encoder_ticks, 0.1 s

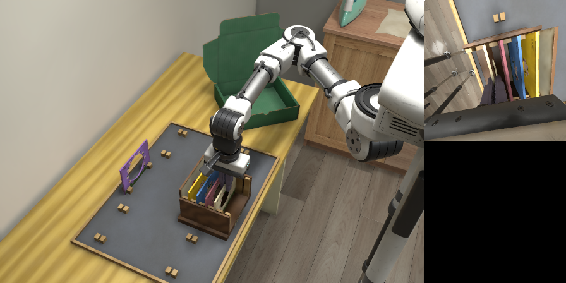R joints 42 97 -91 135 94 -85 -3, 548 148 122, 0 0 -100, 99 10 0, 4. Torso joints 676. Base. Camera 167 854 1052, 37 -62 -69, -85 -52 0
2521,3149,1010,3580,3119,1086,2014,4,676,0,0,2048

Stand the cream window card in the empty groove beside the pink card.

2521,3149,1010,3580,3119,1086,2014,15,676,0,0,2048
